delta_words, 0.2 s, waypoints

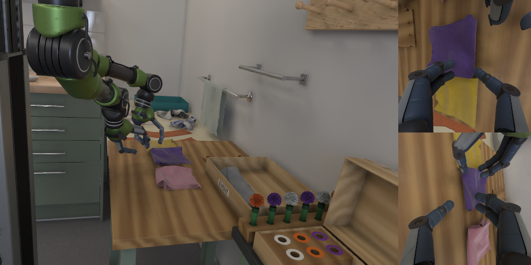R -180 389 1090, 52 63 57, 69 -71 16, 39, tips 0 -29 146, 12 27 147, -12 28 147. L -141 405 1186, 43 89 -16, -89 39 -21, 35, tips 0 26 145, 12 -26 146, -12 -26 146. Camera 455, 3 28 96, 99 -10 0

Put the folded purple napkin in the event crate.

R right 0 open 1t500500500i500500500m500499500 L left 1 down 9 near 1 tipright 1 close 4t500498500i500502500m500502500
